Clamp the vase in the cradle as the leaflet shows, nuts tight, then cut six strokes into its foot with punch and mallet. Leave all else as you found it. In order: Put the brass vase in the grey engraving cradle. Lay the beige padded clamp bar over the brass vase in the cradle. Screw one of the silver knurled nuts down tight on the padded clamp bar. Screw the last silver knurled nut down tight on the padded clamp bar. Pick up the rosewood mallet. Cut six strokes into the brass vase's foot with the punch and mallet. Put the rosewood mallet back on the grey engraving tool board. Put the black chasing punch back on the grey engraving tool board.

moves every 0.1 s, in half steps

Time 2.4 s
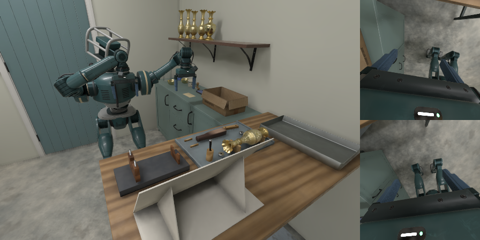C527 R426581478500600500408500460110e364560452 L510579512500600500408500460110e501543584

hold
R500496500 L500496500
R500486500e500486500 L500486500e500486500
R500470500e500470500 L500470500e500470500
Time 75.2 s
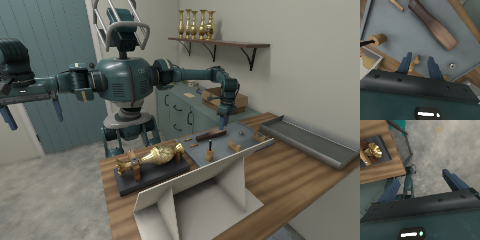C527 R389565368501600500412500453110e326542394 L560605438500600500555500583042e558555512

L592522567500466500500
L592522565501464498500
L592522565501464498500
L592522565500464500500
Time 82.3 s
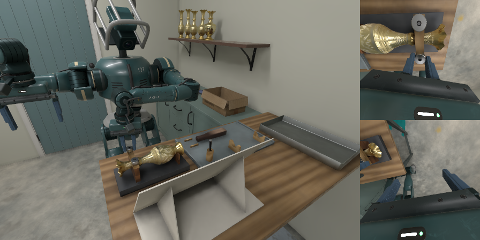C527 R389565368501600500412500453110e326541395 L453603387500600500403500476027e512555432

L500502500
hold
L500502500500508500500
L500502500500546500500
L500502500500588500500
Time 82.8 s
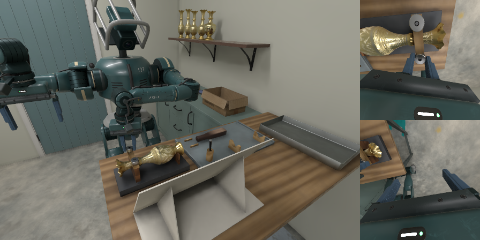C527 R389565368501600500412500453110e326541395 L453603387500600500401500489027e512555432

L500502500500610500500
L500502500500616500500e498496499
L500502500500616500500
L500502500500616500500
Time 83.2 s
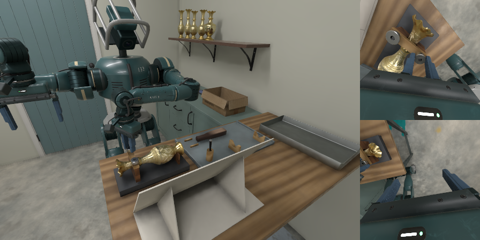C527 R389565368501600500412500453110e326541395 L453603387500600500423500564027e512555432

L500502500500614500500
L500502500500614500500e498496499
L500502500500616500500
L500502500500616500500
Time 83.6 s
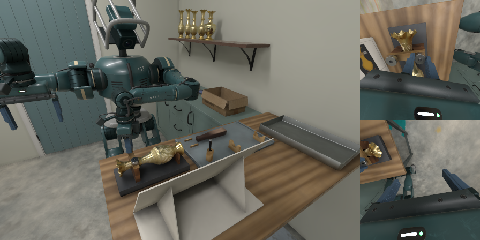C527 R389565368501600500412500453110e325541395 L453603386500600500496500600027e512554432

L500502500500614500500
L500502500500614500500e501492498
L500502500500614500500
L500502500500614500500
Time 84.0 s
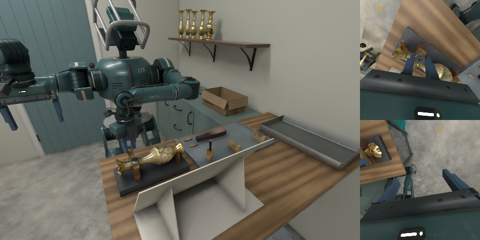C527 R389565368501600500412500453110e326542395 L453603386500600500571500571027e512554432

L500502500500614500500
L500502500500614500500
L500502500500616500500e500496500
L502502501500616500500
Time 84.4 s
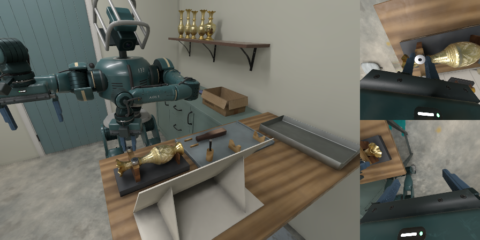C527 R389565368501600500412500453110e326542395 L453603386500600500600500496027e512554432

L502502501500614500500
L502502501500608500500
L502502501500568500500
L502502501500526500500
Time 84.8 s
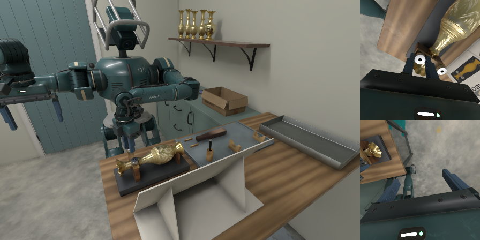C527 R389565368501600500412500453110e326541395 L452603386500600500573500432027e512554432

hold
hold
L500500500500500500500
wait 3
L500500500500500500515
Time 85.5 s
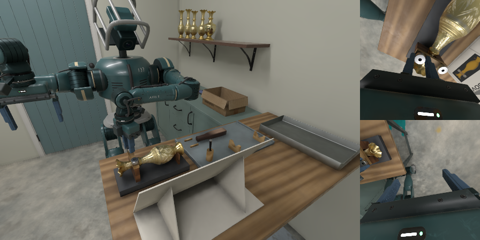C527 R389565368501600500412500453110e326541395 L452603386500600499572500430026e512554432

L500500500500500500510
hold
hold
L500500500500496500500
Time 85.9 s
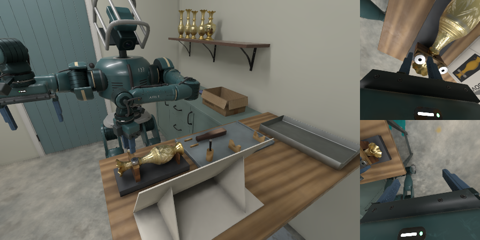C527 R389565368501600500412500453110e326541395 L453603386500600499572499430036e512554432

L500500500500462500500
L502502501501420498500
L502502501500396500500
L500502500500390500500e498500499
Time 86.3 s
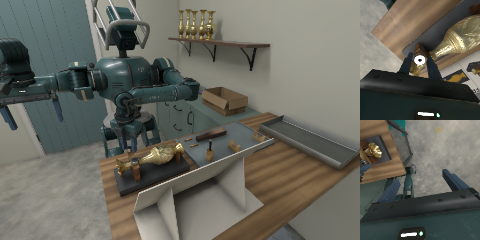C527 R389565368501600500412500453110e326541395 L453604387500600500596499471036e512555432

L500500500500388500500
L500500500500388500500
L500500500500388500500
L500500500500388500500e498496499
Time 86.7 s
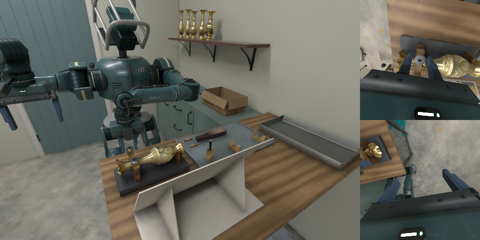C527 R389565368501600500412500453110e326541395 L453604387500600500587500549036e512556432

L500500500500388500500
L500500500500388500500
L500500500500388500500
L500500500500388500500
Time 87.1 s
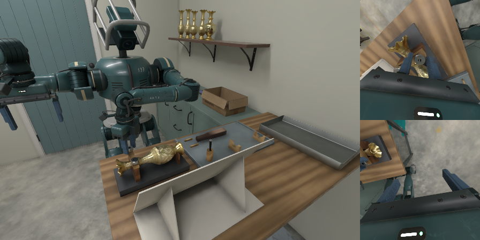C527 R389565368501600500412500453110e326541395 L453604386500600500524500597036e512556432

L500500500500390500500
L500500500500390500500e498498499
L500500500500388500500
L500500500500388500500
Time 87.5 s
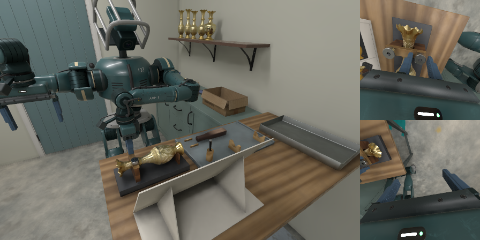C527 R389565368501600500412500453110e326542395 L453604386501600499447501585036e512556432

L500500500500388500500
L500500500500390500500e500500500
L500500500500388500500
L500500500500388500500
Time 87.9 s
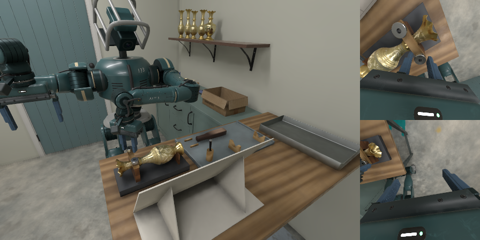C527 R389565368501600500412500453110e326542395 L453604386501600500402501520036e512557432

L500500500500388500500
L500500500500388500500
L500500500500390500500e502500501
L500500500500390500500
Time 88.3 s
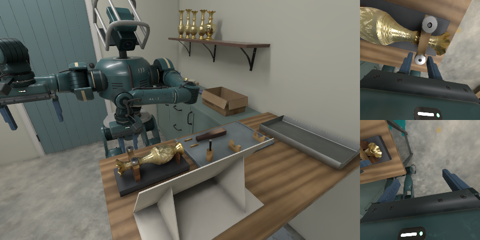C527 R389565368501600500412500453110e326542395 L453604387501600500418501443036e512558432

L500500500500388500500
L500500500499388502500
L500500500500388500500
L500500500500392500500e500502500
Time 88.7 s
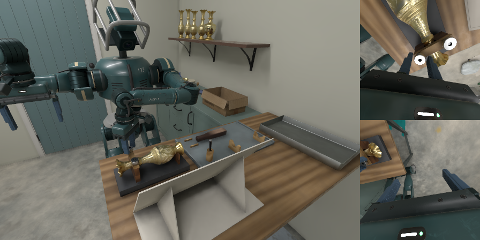C527 R389565368501600500412500453110e326542395 L453604386500600500484500401036e512560432

L500500500500426500500
L500500500500468500500
L500502500500492500500
hold
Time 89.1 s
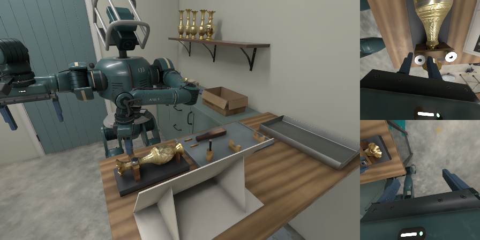C527 R389565368501600500412500453110e326542395 L453604386500600500518500402036e512560432

L500500500
L500500500500502500464
hold
hold
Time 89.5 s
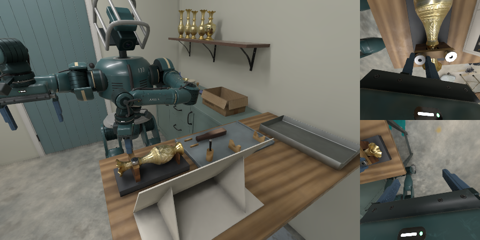C527 R389565368501600500412500453110e326542395 L453604386500600500517500402027e512560432

hold
L500500500500502500500
L500500500500536500500
L500500500500580500500
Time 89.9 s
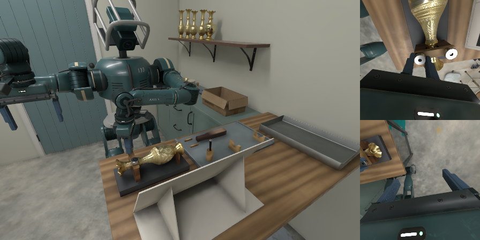C527 R389565368501600500412500453110e326542395 L453604386500600500500500400027e512560432

L500500500500604500500
L500500500500610500500
L500500500500612500500e504486501
L500500500500612500500
